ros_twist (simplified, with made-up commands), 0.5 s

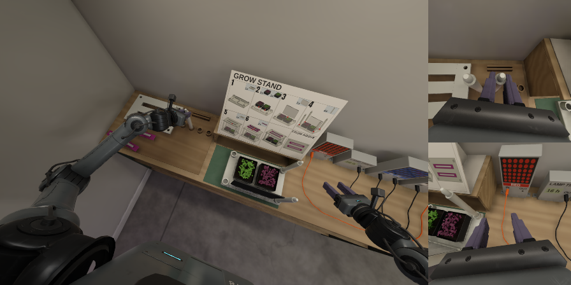R 437 -429 205, 66 24 -71, 34 -94 0, 50. L 559 298 187, 70 -12 -70, -17 -99 0, 21. Base. Head 20 69. Camera 212 19 854, 34 12 -93, 34 -94 0

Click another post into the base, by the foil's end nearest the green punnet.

right_twist: {linear: {x: 0.000, y: 0.000, z: 0.000}, angular: {x: 0.00, y: 0.00, z: 0.00}}
right_gripper: {position: 0.050}
left_twist: {linear: {x: -0.047, y: -0.072, z: 0.073}, angular: {x: 0.01, y: 0.00, z: -0.27}}
left_gripper: {position: 0.000}
cmd_vel: {linear: {x: 0.000, y: 0.000}, angular: {z: 0.000}}
head: {pan: 0.00, tilt: 0.00}
